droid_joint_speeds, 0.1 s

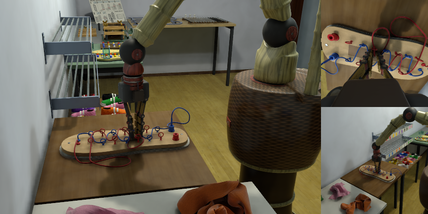R joints -22 21 44 74 0 41 -92, 590 228 49, -1 -1 -100, 92 40 -1, 13. Torso joints 202. Camera 576 1277 556, -6 -93 -37, -100 7 1

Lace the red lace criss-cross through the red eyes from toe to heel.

[0.00, 0.00, 0.01, 0.00, 0.00, -0.01, 0.00, 0.90, 0.000]
